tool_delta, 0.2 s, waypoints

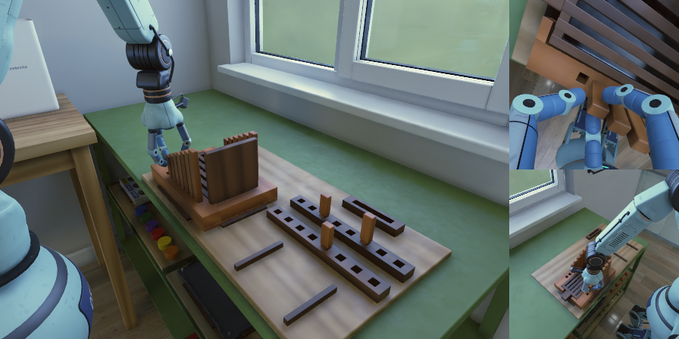R -220 362 739, 1 100 2, 58 1 -81, 22, tips 0 -19 145, 17 9 145, -17 8 145. Base. Camera 466, -1 47 88, 100 2 0

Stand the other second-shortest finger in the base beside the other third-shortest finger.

R500500499500500500508t500497501i503503501m497503501
